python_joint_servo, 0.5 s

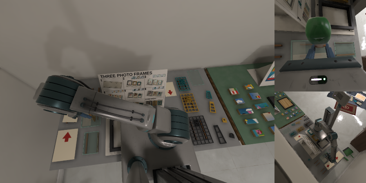R joints -77 61 -12 82 8 75 146, 231 427 81, -19 -57 -80, -97 -4 25, 35. Torso joints 614. Base. Head -6 62. Camera -14 144 797, 47 -5 -88, -10 -99 0
arm.servo_j([-1.337, 1.060, -0.212, 1.429, 0.143, 1.314, 2.541])
arm.gripper.move(0.035)
torso.move(0.614)
base.move(0.000, 0.000, 0.000)
head.move(-0.103, 1.084)

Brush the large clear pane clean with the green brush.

arm.servo_j([-1.256, 1.112, -0.239, 1.314, 0.115, 1.370, 2.473])
arm.gripper.move(0.025)
base.move(0.000, 0.000, -0.001)
